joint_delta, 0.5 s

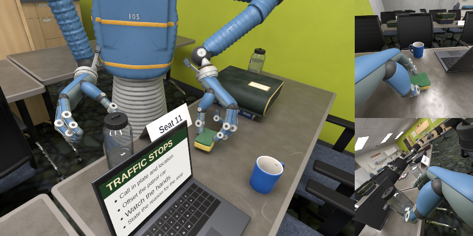R joints 108 -2 14 112 5 75 61, 750 -85 128, 64 64 -42, 71 -71 0, 120, tips 26 1 198, 37 147 200, 7 147 199, -22 149 194. L joints 95 47 52 113 -152 -69 158, 720 326 56, 39 -27 -88, -56 -83 0, 45, tips 26 -36 198, 42 -106 200, 11 -108 201, -18 -65 104. Torso joints 266. Camera 1341 105 559, -82 11 -57, 9 99 7

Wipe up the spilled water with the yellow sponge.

R500500500500500500500501t501499500i500500500m500500500r500500500 L504511493504496507491484t500495499i500502499m500503499r500500499
